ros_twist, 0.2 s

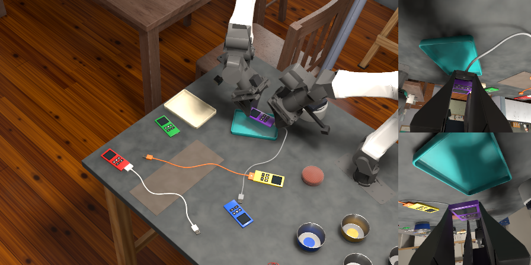R 218 -66 85, -19 58 -79, -95 -32 -1, 39. L 178 34 84, 19 -54 -82, 95 32 1, 25. Camera 1100 819 1392, -40 -52 -75, -81 59 2

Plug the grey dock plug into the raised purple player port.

right_twist: {linear: {x: 0.000, y: 0.000, z: 0.000}, angular: {x: 0.01, y: -0.01, z: 0.02}}
right_gripper: {position: 0.029}
left_twist: {linear: {x: 0.000, y: 0.000, z: 0.000}, angular: {x: 0.00, y: 0.00, z: 0.00}}
left_gripper: {position: 0.015}
